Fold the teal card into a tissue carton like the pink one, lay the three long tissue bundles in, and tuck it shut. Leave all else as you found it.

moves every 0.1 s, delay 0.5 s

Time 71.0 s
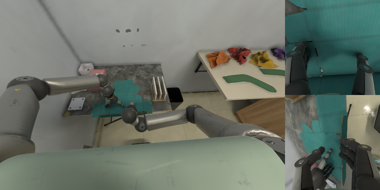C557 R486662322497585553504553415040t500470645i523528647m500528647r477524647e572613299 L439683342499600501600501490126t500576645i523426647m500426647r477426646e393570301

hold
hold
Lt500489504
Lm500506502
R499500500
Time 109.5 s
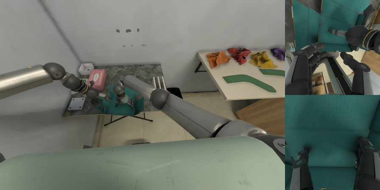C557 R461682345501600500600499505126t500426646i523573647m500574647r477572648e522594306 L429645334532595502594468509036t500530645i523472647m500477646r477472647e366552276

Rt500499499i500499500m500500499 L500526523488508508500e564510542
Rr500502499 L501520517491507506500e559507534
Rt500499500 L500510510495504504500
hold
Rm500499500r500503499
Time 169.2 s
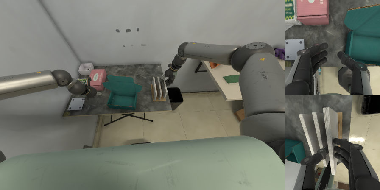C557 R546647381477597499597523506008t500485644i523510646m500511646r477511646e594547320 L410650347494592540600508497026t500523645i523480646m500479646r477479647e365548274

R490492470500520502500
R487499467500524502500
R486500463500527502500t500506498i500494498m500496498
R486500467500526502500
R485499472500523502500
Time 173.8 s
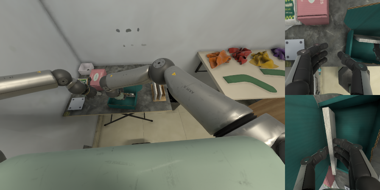C557 R459661359505586550492550414008t500485644i523510646m500511646r477511646e519563318 L411649347494592540600508497026t500523645i523480646m500479646r477479647e366548274

R501498498496500501500i500501500m500501500r500501500
R500502495493500501500i500501500
R500506494491500501500t500500499i500502500m500502500r500501500
R501508493490500501500t500499500r500502500
R501510493489500501500t500495500i500505500m500505500r500505500
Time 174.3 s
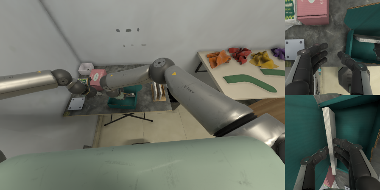C557 R459661359505587549492549413009t500485644i523510646m500511646r477511647e519562318 L411649347494592540600508497026t500523645i523480646m500479646r477479647e366548274

R501511494488500502500t500490500i500511500m500510500r500510500
R500511495489500502500t500488500i500514500m500513500r500513500
R501510496491500501500t500487501i500515500m500514501r500514500
R501508496493500501500t500490501i500511500m500511501r500511500
R501505498495500501500t500494500m500507500
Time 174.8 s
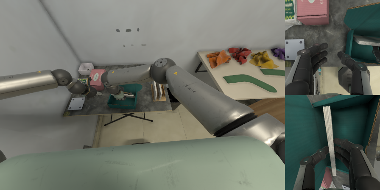C557 R459664357503594533491534406013t500482644i523513647m500513646r477514647e520564318 L411649347494592540600508497026t500523645i523480646m500479646r477479647e366548274

R501499497
R501493495t500499500
R501489493500500500500
R501488491
R500487489
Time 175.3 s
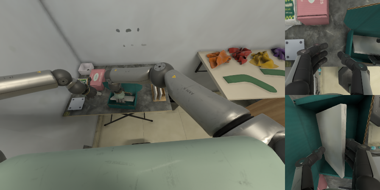C557 R458670355501598518490518402044t500468645i523530647m500530647r477530647e519568316 L411649347494592540600508497026t500523645i523480646m500479646r477479647e366548274

R500486489
R500484490
R501482492501500500500
R501477492
R500473491502500499500
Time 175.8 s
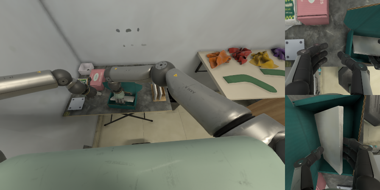C557 R458665351501598518490518402046t500467645i523531647m500531647r477531647e521565318 L411649347494592540600508497026t500523645i523480646m500479646r477479647e366548274

R501475492
R500480493501500500500
R501489496
hold
hold
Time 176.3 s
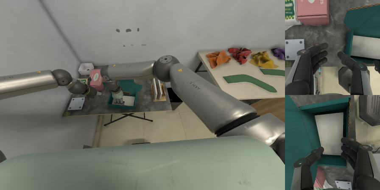C557 R457656347501598519490519402046t500467645i523531647m500531647r477531647e523559320 L411649347494592540600508497026t500523645i523480646m500479646r477479647e366548274

hold
R513497499501494500500t500502500i500498500m500498500r500498500e510489505
R527495500501487500500t500505500i500494500m500495500r500494500e528480512
R544492501501481501500t500509500i500491500m500492500r500491500e548480517
R556491500501475501500t500507500i500494500m500495500r500495500
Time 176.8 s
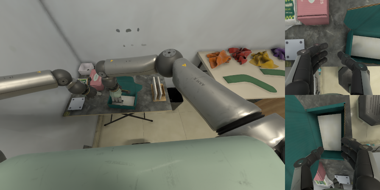C557 R457649345502598520490520403046t500467645i523531647m500531646r477531647e524556321 L411649347494592540600508497026t500523645i523480646m500479646r477479647e366548274

R561487501501472501500t500505500i500494500m500495500r500495500
R563489501501471500500t500505500i500496500m500495500r500496500
R560490505501471500500t500503500i500498500m500499500r500498500e572492497
R556492511501471500500t500506498i500497499m500497499r500496499
R551495521500471500500t500502500i500499500m500498500r500498500
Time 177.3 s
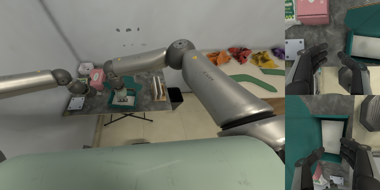C557 R471646346497597522512522403036t500472645i523525647m500526647r477525647e545547327 L411649347494592540600508497026t500523645i523480646m500479646r477479647e366548274

R548498529500470500500t500503500i500498500
R545499535500470500500t500499500i500500501m500500501
R543499536500470499500t500499500i500501500m500499500
R543499538500470499500i500501500
R542500537500471500500m500499500
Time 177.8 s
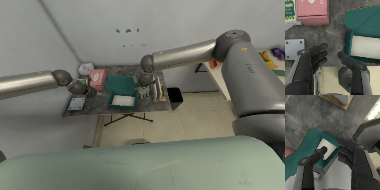C557 R502643350485597519560524424025t500478644i523520646m500521646r477521646e581543325 L411650347494592540600508497026t500523645i523480646m500479646r477479647e365549274

R541500537501471500500
R539500534501472499500
R531499527500478499500
R522499520500484500500
R510499509501491500500
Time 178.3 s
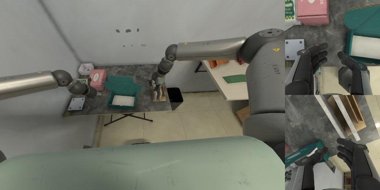C557 R525643369478597508591523466024t500478645i523520647m500520646r477520647e593540321 L410650347494592540600508497026t500523645i523480646m500479646r477479647e365549274

hold
R501499498
hold
R500500499
R496507497
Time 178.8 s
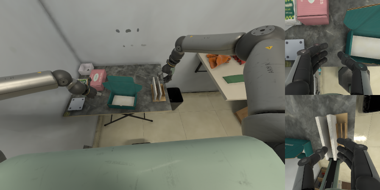C557 R541643384477597498597523505024t500478645i523520647m500520647r477520647e588539323 L411650347494592539600508497026t500523645i523480646m500479646r477479647e365549274

R492514493
R490519491
R490520493
R494520495
R499518498
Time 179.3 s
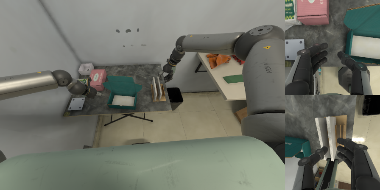C557 R541643384477597499597523506024t500478645i523520647m500520647r477520647e587540323 L410650347494592540600508497026t500523645i523480646m500479646r477479647e365549274

R501517499
R500515498
R500509498
hold
R501499499
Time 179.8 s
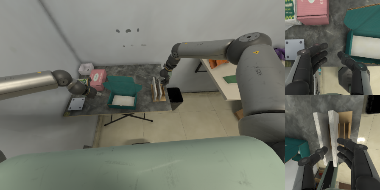C557 R537655382478597499597522506024t500478645i523520647m500520647r477520647e585546324 L411650347494592540600508497026t500523645i523480646m500479646r477479647e365549274

hold
Rt500501501i500498500m500498500r500498500
Rt500504501i500494500m500495500r500495500
Rt500504500m500495500r500495500
Rt500505500i500494500m500495500r500495500
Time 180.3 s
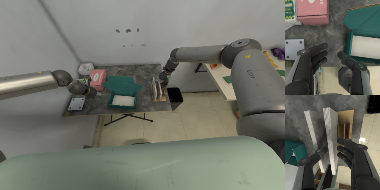C557 R537659381478597499597523506024t500478645i523520647m500520647r477520647e584549324 L411650347494592540600508497026t500523645i523480646m500479646r477479647e365549274

Rt500506500i500494500m500495500r500495500
Ri500494500m500495500r500495500
Rt500505500i500494500m500495500r500495500
Rt500500499i500499500m500494500r500499500
Rt500504498i500498499m500499499r500498499
Rt500508497i500497498m500498499r500497499
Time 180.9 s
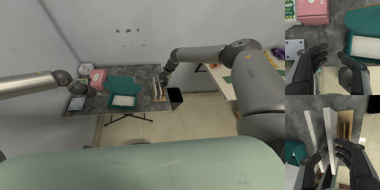C557 R537659381478597499597523506012t500484645i523513647m500513647r477513647e584549324 L411650347494592540600508497026t500523645i523480646m500479646r477479647e365549274

Rt500511496i500495498m500497498r500496498
hold
Rm500495498r500495498
Ri500494498
R500497499
R500488499
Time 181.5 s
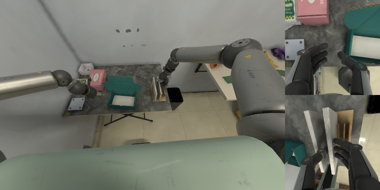C557 R537659381478597499597522506008t500486645i523511647m500511647r477511647e584549324 L411650347494592540600508497026t500523645i523480646m500479646r477479647e365549274

R500477499
R501469498
R501464496
R500456491
R499451484500502500500
R497458479500506500500
R495468476499510501500
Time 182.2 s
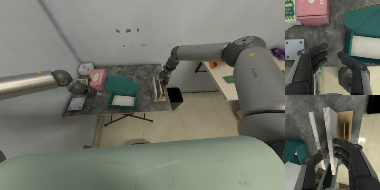C557 R537653381478597499597522506008t500486645i523511647m500511647r477511647e586544323 L411650347494592540600508497026t500523645i523480646m500479646r477479647e365549274

R493482475499515501500
R491493475500519502500
R489499471500524502500
R487500468500527502500
R486499470501526502500
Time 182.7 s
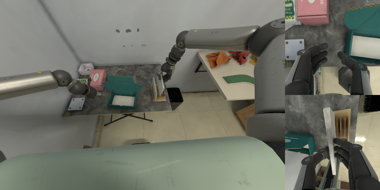C557 R535629373477597501597523498007t500486645i523511647m500511647r477511647e596532318 L411650347494592540600508497026t500523645i523480646m500479646r477479647e365549274

R487500476501523502500e503501498
R486501482501520502500
R483501487501519502500
R479501491502521502500
R475502492503524502500
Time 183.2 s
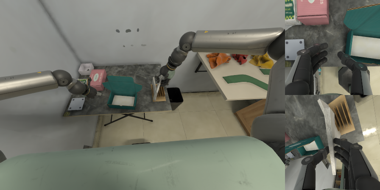C557 R529628360477597511588526461007t500486645i523511647m500511647r477511647e605534313 L410650347494592540600508497026t500523645i523480646m500479646r477479647e365549274

R471502492503527502500
R469503493504529502500
R467503493504529502500
R464504493505529503500e439501519
R455506496505526502500e426496515
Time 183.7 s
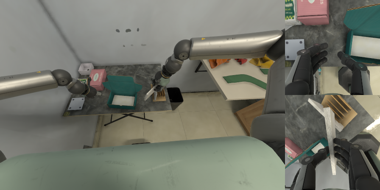C557 R518628352481595525562532428007t500486645i523511647m500511647r477511647e599534317 L410649347494592540600508497026t500523645i523480646m500479646r477479647e365548274

R445508499505523502500e414495509
R439509501505517501500e412494500
R437509503505511501500e416499492
R439510505505508500500e426510487
R443510505505507500500e434517483
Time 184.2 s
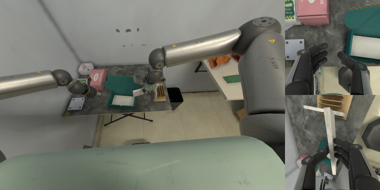C557 R502630350492592538521539410007t500486645i523511647m500511647r477511647e569534327 L411650347494592540600508497026t500523645i523480646m500479646r477479647e365549274

R454507503504505501500
R468505501503503501500
R484502501
hold
hold
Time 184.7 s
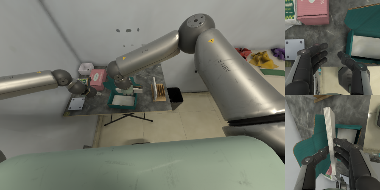C557 R470636352502588547498547412007t500486645i523511647m500511647r477511647e527536322 L411650347494592540600508497026t500523645i523480646m500479646r477479647e366548274

hold
R502508502500501500500
R502518505
R503526508
R503529510e499526501
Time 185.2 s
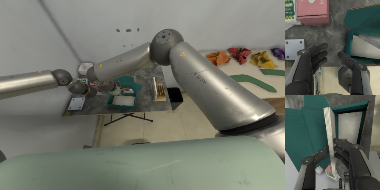C557 R458638353504587550494550414007t500486645i523511647m500511647r477511647e518540318 L411649347494592540600508497026t500523645i523480646m500479646r477479647e366548274

R503528508e502530501
R503522506501500501500e504528501
R502518504e504525500
R501516503
R501509502
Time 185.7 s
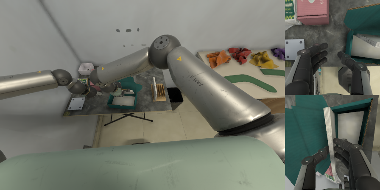C557 R458646356504587550493550414007t500486645i523511647m500511647r477511647e517548318 L411650347494592540600508497026t500523645i523480646m500479646r477479647e366548274

R501502500
hold
hold
R501497500499500500500t500505498i500496498m500496498r500496499
R501496501498500500500t500502499i500498499m500499499r500499499
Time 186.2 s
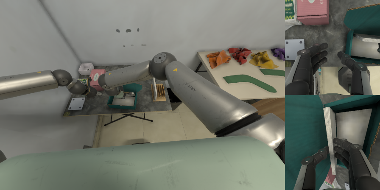C557 R459659360504587550493550414007t500486645i523511647m500511647r477511647e519559318 L411650347494592540600508497026t500523645i523480646m500479646r477479647e366549274

R501498499496500500500t500499500i500501500m500501500r500501500
R501502495494500501500
R501505493491500501500t500499500i500501500m500501500r500501500
R501508493489500501500t500499500i500501500m500501500r500501500
R501510493489500501500t500497500i500503500m500503500r500503500
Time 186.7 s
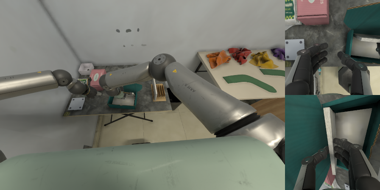C557 R458658360504587549493549413008t500486645i523511647m500511647r477511647e519558318 L411650347494592540600508497026t500523645i523480646m500479646r477479647e366549274

R501511494489500501500t500493500i500508500m500507500r500507500
R501510495489500501500t500490500i500511500m500510500r500510500
R500511496490500501500t500488500i500512500m500512500r500512500
R500510497493500501500t500488500i500512500m500512500r500512500
R501508496495500501500t500491500i500509500m500510500r500509500
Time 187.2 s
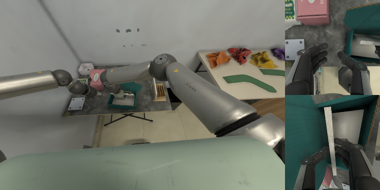C557 R458661357503594535493535407011t500484645i523513647m500513647r477513647e520560319 L411650347494592540600508497026t500523645i523480646m500479646r477479647e366549274

R501502494t500495500m500506500
R501496493
R501492492
R501490491
R501487489
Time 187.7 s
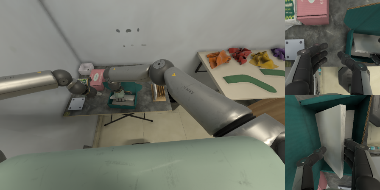C557 R458668355502598518492518402041t500470645i523528647m500528647r477528647e518565317 L411650347494592540600508497026t500523645i523480646m500479646r477479647e366549274

R501484488
R500479489
R500473491502500500500
R501471491
R501473492502500499500
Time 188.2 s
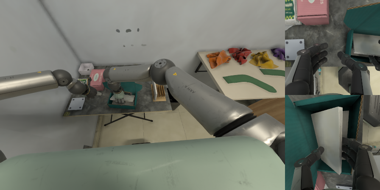C557 R458664351501598518492518402045t500468645i523531647m500531647r477531647e521562318 L411650347494592540600508497026t500523645i523480646m500479646r477479647e366549274

R501483495
hold
hold
hold
R502506506499500501500t500502500i500497500m500498500r500498500
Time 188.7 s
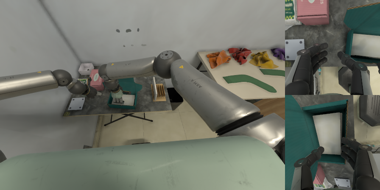C557 R458651346502598520492521402045t500468645i523531647m500531647r477531647e523555321 L411650347494592540600508497026t500523645i523480646m500479646r477479647e366549274

R503513513498499501500t500506500i500494500m500494500r500494500
R503519516t500509500m500491500
R502522515498499500500t500505500i500494500m500494500r500494500
R502523510t500505500i500494500m500494500r500494500
R502523505t500502499i500498499m500499499r500498499
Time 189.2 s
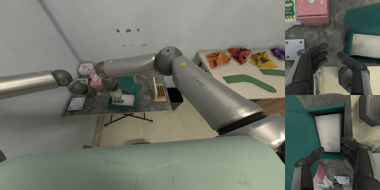C557 R458651347502598520492520402045t500468645i523530647m500531647r477530647e523555321 L411650347494592540600508497026t500523645i523480646m500479646r477479647e366549274

R501523503t500506499i500497499m500497499r500497499
R501523502t500503500m500498500r500498500
R502521501t500502500i500498500r500498500
R501517501i500499500m500500501r500500501
R501514500t500501500m500499500r500499500
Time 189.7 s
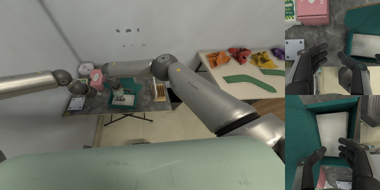C557 R458662353502599517493517402030t500475645i523523647m500522647r477523647e520562318 L411650347494592540600508497026t500523645i523480646m500479646r477479647e366549274

R501510499t500500501
R502506498
hold
R502500499500499500500m500501500
R502500500500498500500e502505499
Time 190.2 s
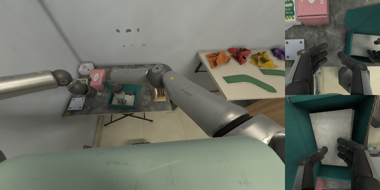C557 R458674355501598517493517402025t500478645i523520646m500521647r477521647e517569315 L411650347494592540600508497026t500523645i523480646m500479646r477479647e366549274

R503500500500498500500i500500501
R503500499500498500500m500501501r500501501
R503500499500497500500t500500499
Ri500501501r500502501
R504501499501498500500
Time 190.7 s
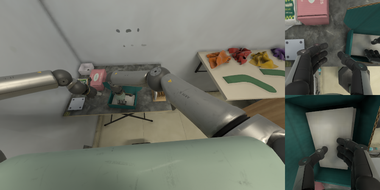C557 R458675355501599517495517402024t500478646i523520646m500519646r477519646e517570315 L411650347494592540600508497026t500523645i523480646m500479646r477479647e366549275

R504501499501497500500
Rm500502500
R502499499
R502490499
R501479498i500502500
